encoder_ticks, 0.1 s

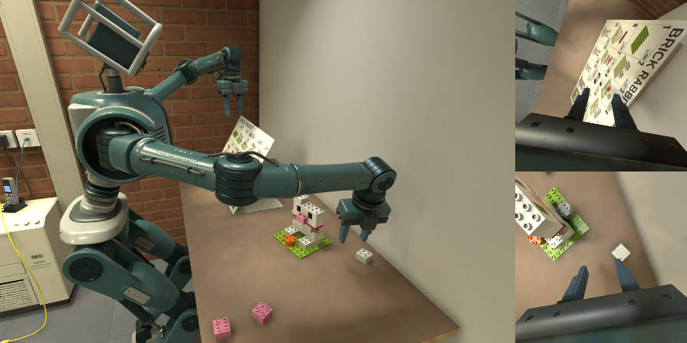R joints 85 47 -89 48 -75 83 100, 585 -409 848, 6 26 -96, 98 -20 0, 48. L joints 120 41 -92 103 -63 102 -9, 406 163 1076, 0 0 -100, 96 28 0, 40. Torso joints 314. Base. Camera 163 -903 1287, 28 88 -39, 95 -31 0
3020,2588,1031,2592,1189,2989,3189,48,3413,2514,1006,3217,1326,3214,1943,40,314,0,0,2048

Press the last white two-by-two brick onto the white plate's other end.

3014,2588,1025,2606,1173,2925,3401,48,3413,2513,1006,3217,1326,3214,1943,40,314,0,0,2048
